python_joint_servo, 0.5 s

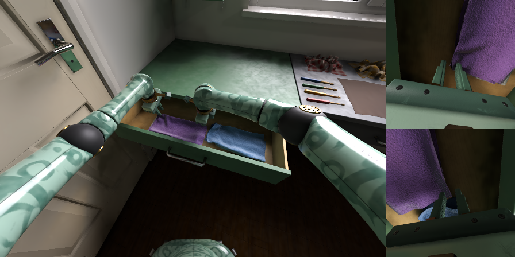R joints 89 8 -90 61 84 -87 13, 667 -55 684, 28 -7 -96, 91 -31 29, 22. L joints 77 10 -45 42 69 -87 -63, 737 176 684, 26 -12 -96, -92 28 -29, 22. Torso joints 170. Base. Head 0 52. Camera 222 0 1194, 61 0 -79, 0 -100 0
right.servo_j([1.545, 0.133, -1.575, 1.058, 1.469, -1.514, 0.219])
right.gripper.move(0.022)
left.servo_j([1.335, 0.179, -0.777, 0.735, 1.199, -1.516, -1.099])
left.gripper.move(0.022)
torso.move(0.170)
base.move(0.000, 0.000, 0.000)
head.move(0.000, 0.908)

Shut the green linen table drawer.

right.servo_j([1.612, 0.165, -1.549, 1.153, 1.545, -1.628, 0.291])
left.servo_j([1.346, 0.227, -0.749, 0.891, 1.257, -1.671, -0.981])
